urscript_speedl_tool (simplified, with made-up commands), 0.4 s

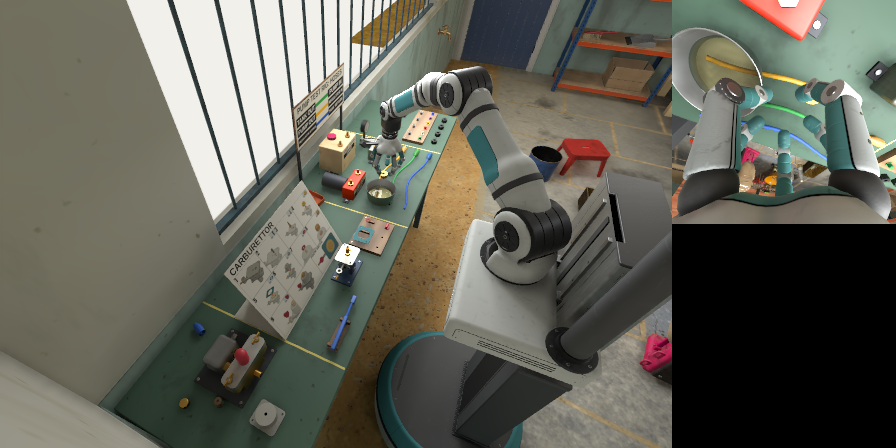R 191 854 1109, 1 100 -1, 77 0 64, 54, tips 0 -35 147, 33 -11 146, 20 28 146, -21 29 146, -33 -11 146. Base. Camera 935, -1 73 68, 100 1 0

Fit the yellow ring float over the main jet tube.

speedl(in_tool([0.062, 0.110, 0.030, -0.01, -0.01, -0.05]), a=5)
rq_move(168)
set_thumb([0.000, 0.000, 0.000])
set_index([0.000, 0.000, 0.000])
set_middle([0.000, 0.000, 0.000])
set_ring([0.000, 0.000, 0.000])
set_little([0.000, 0.000, 0.000])
set_base([0.000, 0.000, 0.000])
